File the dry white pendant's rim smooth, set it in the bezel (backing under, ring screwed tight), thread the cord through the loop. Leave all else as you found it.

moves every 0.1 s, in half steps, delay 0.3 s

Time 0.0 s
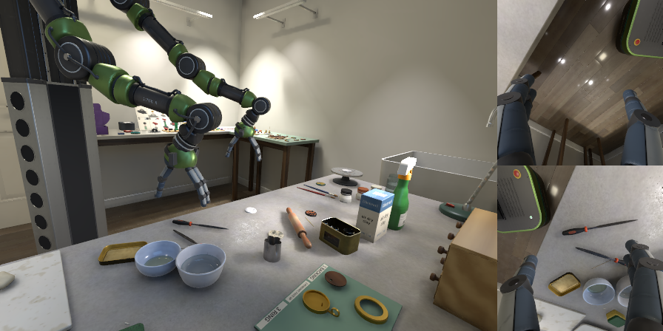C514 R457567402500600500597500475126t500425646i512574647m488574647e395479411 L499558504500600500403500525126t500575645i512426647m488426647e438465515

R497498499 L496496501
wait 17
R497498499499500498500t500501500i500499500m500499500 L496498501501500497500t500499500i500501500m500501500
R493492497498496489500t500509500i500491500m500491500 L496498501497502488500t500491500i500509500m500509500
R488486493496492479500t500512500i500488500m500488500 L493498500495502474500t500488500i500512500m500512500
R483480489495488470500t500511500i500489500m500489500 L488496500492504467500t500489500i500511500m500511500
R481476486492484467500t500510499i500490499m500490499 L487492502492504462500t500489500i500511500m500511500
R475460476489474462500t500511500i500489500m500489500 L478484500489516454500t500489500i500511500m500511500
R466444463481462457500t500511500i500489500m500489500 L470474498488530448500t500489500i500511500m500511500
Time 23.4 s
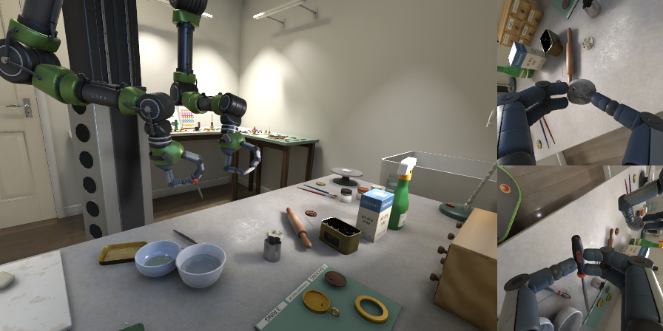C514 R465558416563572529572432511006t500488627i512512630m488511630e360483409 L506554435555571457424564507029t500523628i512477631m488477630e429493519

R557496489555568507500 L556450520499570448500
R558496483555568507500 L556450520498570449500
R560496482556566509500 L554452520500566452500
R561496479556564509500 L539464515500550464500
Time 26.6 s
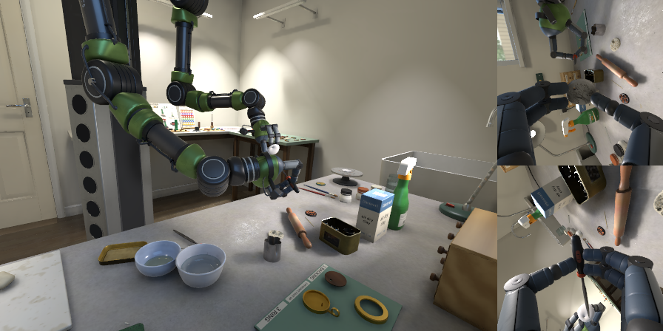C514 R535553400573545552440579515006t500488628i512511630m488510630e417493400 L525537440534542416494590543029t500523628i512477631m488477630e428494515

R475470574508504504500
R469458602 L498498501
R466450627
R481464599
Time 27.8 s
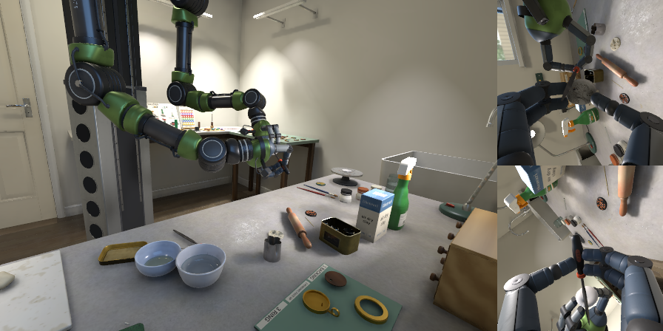C514 R531546421572545552438576521006t500487628i512511630m488510629e403494405 L526537440534542416494590543029t500523628i512477631m488477630e428494515

R504506492
R511512476
R495492511
R486486526
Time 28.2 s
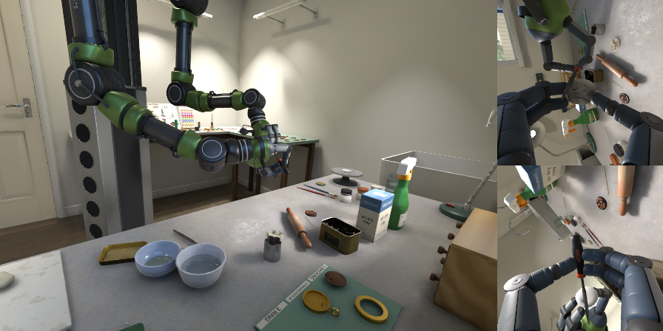C514 R530545421572545553438576520006t500487628i512511630m488510629e403494405 L525537440534542416494590543029t500523628i512477631m488477630e428494515

R502504492
R508512476
R494492509
R488486525
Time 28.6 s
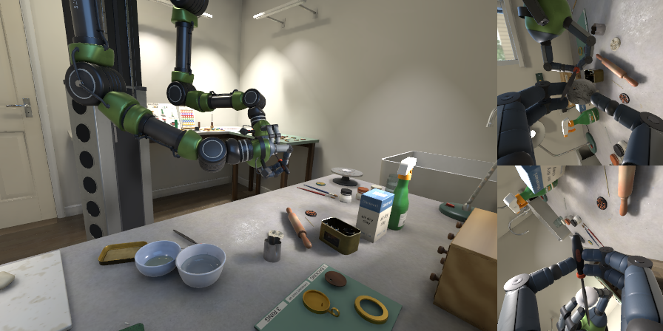C514 R531545421572545553438576520006t500487628i512511630m488510629e403494405 L525537440534542416494590543029t500523628i512477631m488477630e428494515

R504506492
R511512476t500509495m500493497 L496498501495494511500
R494492509 L498498501488486529500
R484484523 L500500500480476546500
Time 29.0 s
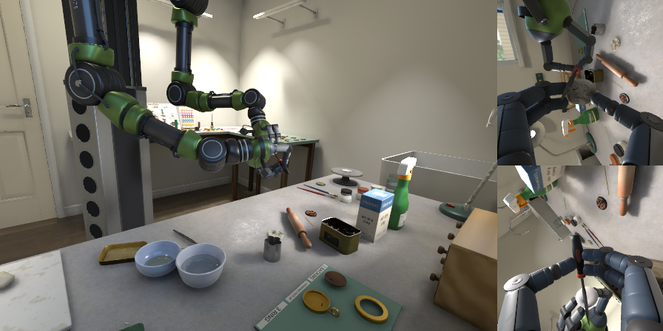C514 R531545421572545553438576520006t500487628i512510630m488510629e403494405 L525537440534542416494590543029t500523628i512477631m488477630e428494515

R501502490 L500498500476472559500
R508510476 L496498501479474552500
R495492511
R488484525
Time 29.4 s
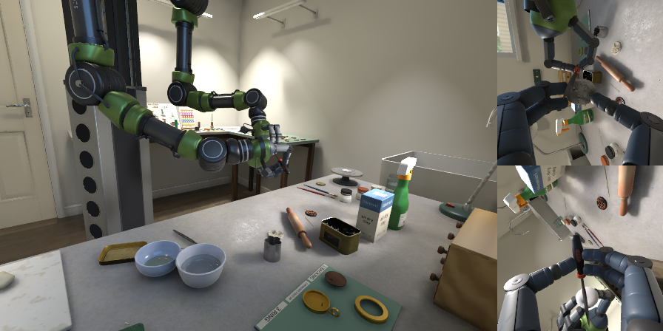C514 R531545421572545553438576520006t500487628i512511630m488510629e403494405 L525537440534542416480591538029t500523628i512477631m488477630e430494514

R502504492
R508510476 L497498502498500501500
R492494510
R488486525
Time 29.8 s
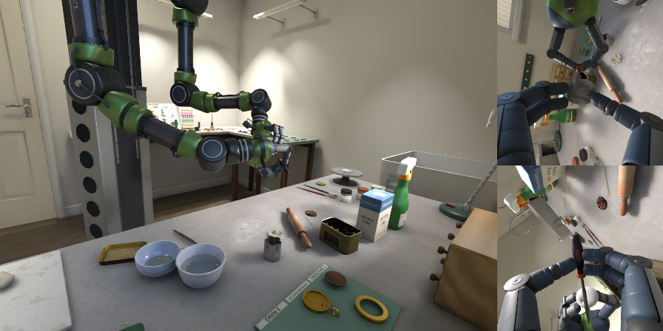C514 R531545421572545553438576520006t500487628i512510630m488510629e403494405 L525537440534543416457586526029t500523628i512477631m488477630e433494512

R504506492
R511512476
R495494511
R488486525
